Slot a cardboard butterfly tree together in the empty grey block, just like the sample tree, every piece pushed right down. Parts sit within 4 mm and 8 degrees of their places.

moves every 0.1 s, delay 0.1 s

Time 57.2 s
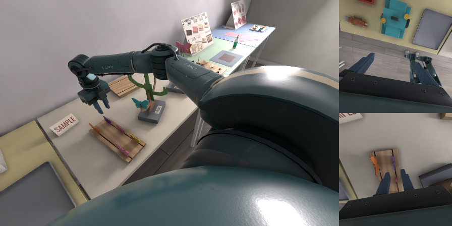C547 R424615360502600500549500587029e496549345 L359543192500600501564500577110e413501140 E449547

R497520501501506502500
R499510500500504501500
R500503500
hold
hold
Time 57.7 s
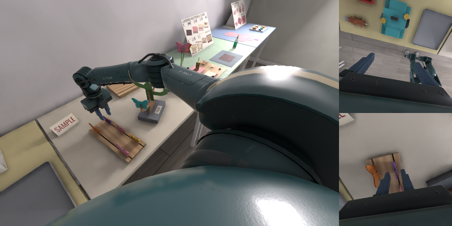C547 R422624360500600500556500583029e494553343 L359543192500600501564500577110e413501140 E449547

R500504500501500500500
R500508500
R500512499
R500514500500501501500
R500513500
R500510501501500500500
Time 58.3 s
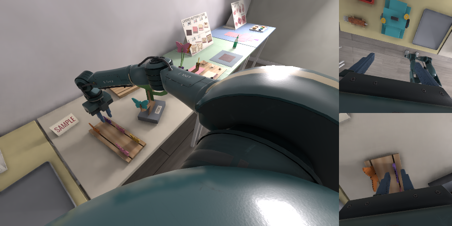C547 R422628360500600501556499583029e493556342 L359543192500600501564500577110e413501140 E449547

R500506500
R500502500500500500500
hold
R500499500500500500470
R500500500
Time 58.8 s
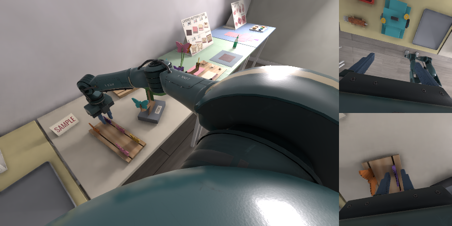C547 R422631360500600501557499582029e493557342 L359543192500600501564500577110e413501140 E449547

hold
hold
hold
hold
hold
